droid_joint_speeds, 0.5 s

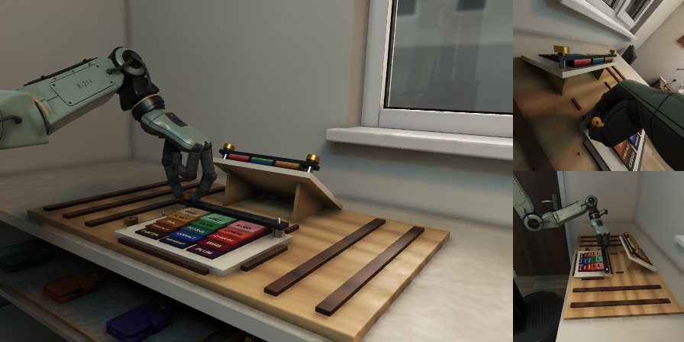R joints 3 12 97 -37 -101 73, 565 -148 72, 1 0 -100, 7 -100 0, 18, tips 20 37 149, 31 75 150, 8 75 149, -14 52 68. Torso joints 700. Camera -167 -533 277, 93 31 -20, 32 -95 3

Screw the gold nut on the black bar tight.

[0.04, -0.12, 0.17, 0.10, 0.24, -0.39, 0.79, 0.001, -0.010, 0.001, 0.001, 0.007, 0.000, 0.000, 0.008, 0.001, 0.000, 0.000, 0.000, 0.000]
